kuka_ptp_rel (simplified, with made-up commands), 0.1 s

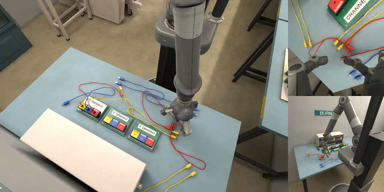R joints -2 36 22 132 -108 8 -97, 478 201 101, 22 19 -96, -75 -60 -29, 43, tips 0 -35 158, 30 125 157, 0 32 160, -30 124 157. Torso joints 902. Base. Camera 778 136 839, -44 -20 -87, -43 90 1

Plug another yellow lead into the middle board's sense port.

PTP_REL {A1 -3.86, A2 -0.34, A3 -5.51, A4 -0.59, A5 -0.08, A6 -5.55, A7 -1.55}
GRIP(43.5)
